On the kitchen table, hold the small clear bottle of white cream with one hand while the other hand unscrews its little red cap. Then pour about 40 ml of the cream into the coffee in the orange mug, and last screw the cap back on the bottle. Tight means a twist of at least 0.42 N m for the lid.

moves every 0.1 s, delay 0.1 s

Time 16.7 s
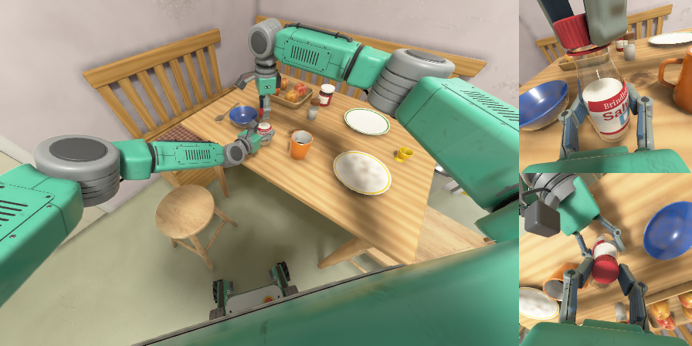C553 R503594391500600500474500596039e570543338 L504616393555518582583500444055e420562299 E486553

R500497498500444499500
R499497498500444500500e495502500
R499497498500445500500
R500498498500444500500
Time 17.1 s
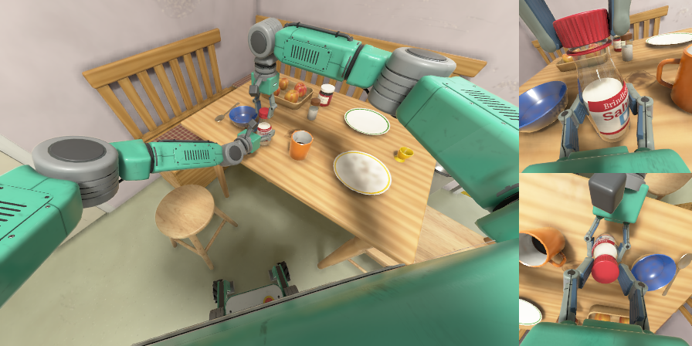C553 R503594390500600500414500551039e570542338 L505616392557518580581500442055e420563298 E486553

R500497499500444500500e496499500
R500497499500444500500
R499498499500444500500e497501499
R499497498500444500500
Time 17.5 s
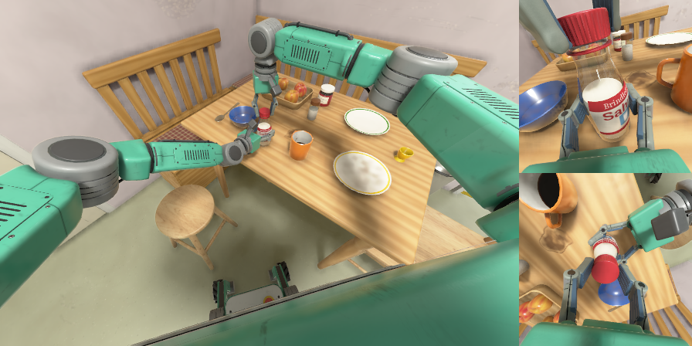C553 R503594390500600500403500476039e570542338 L505616392557519580582500442055e420563298 E486553

R499497498500444500500e496500500
R499497498500444500500
R499497498500444500500e496502500
R499497498500444500500
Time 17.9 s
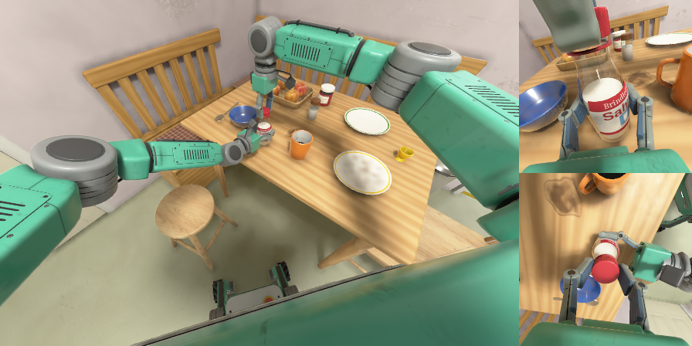C553 R503593390500600500449501414039e570540338 L504616392557518580582500442055e419562298 E486553

R499498498500444500500e496502500
R499497498500444500500
R499497498499444500500e495500500
R499497498499444500500
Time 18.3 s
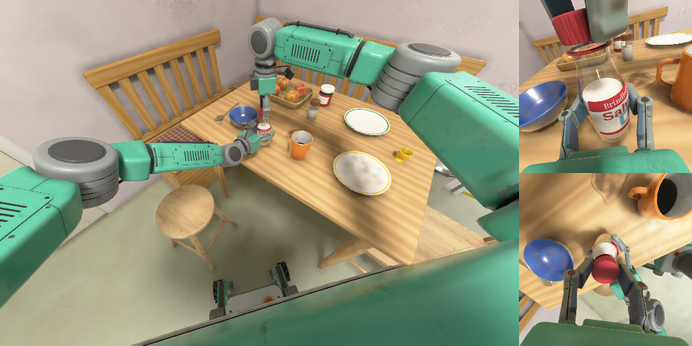C553 R503594390500600501525501403039e570540338 L504616392557518580582499442055e420563298 E486553

R499498498499445500500e496503499
R499497498500444500500
R500497498500444500500e497501500
R500497498500444500500
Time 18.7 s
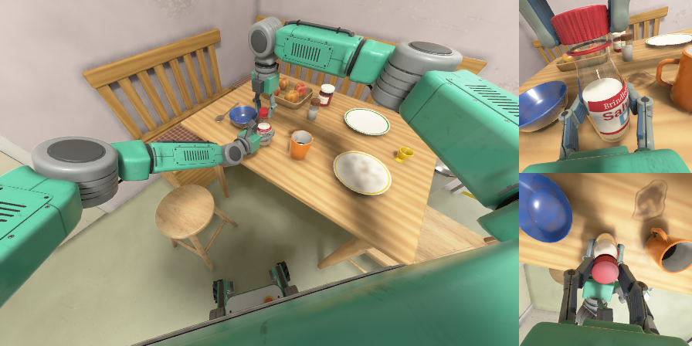C553 R503593390500600501590500457039e570539338 L505616392557518580581500442055e419563298 E486553

R499497498500446500500e494502501 L500498499
R499496498500452499500
R499496498500461499500
R499495498500471500500
